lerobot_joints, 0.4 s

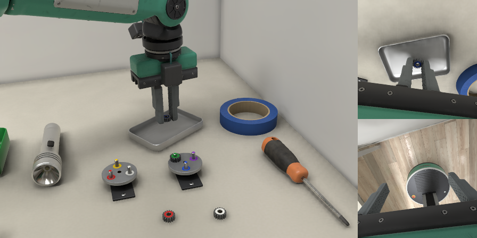R joints 109 11 -88 82 -72 98 -107, 577 41 305, 0 0 -100, 0 -100 0, 110. L joints 28 93 -46 62 101 -75 -106, 380 853 36, 0 0 -100, 97 25 0, 17. Torso joints 568. Camera 308 195 389, 13 87 -48, 99 -16 -3
{"right_j1.pos": 108.8, "right_j2.pos": 10.8, "right_j3.pos": -87.8, "right_j4.pos": 81.7, "right_j5.pos": -72.4, "right_j6.pos": 98.1, "right_j7.pos": -107.5, "right_grip.pos": 100, "left_j1.pos": 27.8, "left_j2.pos": 92.9, "left_j3.pos": -46.1, "left_j4.pos": 62.4, "left_j5.pos": 101.1, "left_j6.pos": -75.0, "left_j7.pos": -106.1, "left_grip.pos": 15, "t1.pos": 568.2}

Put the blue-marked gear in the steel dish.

{"right_j1.pos": 108.8, "right_j2.pos": 10.8, "right_j3.pos": -87.8, "right_j4.pos": 81.7, "right_j5.pos": -72.4, "right_j6.pos": 98.1, "right_j7.pos": -107.5, "right_grip.pos": 100, "left_j1.pos": 26.8, "left_j2.pos": 91.8, "left_j3.pos": -47.1, "left_j4.pos": 61.5, "left_j5.pos": 101.8, "left_j6.pos": -72.8, "left_j7.pos": -107.1, "left_grip.pos": 0, "t1.pos": 568.3}
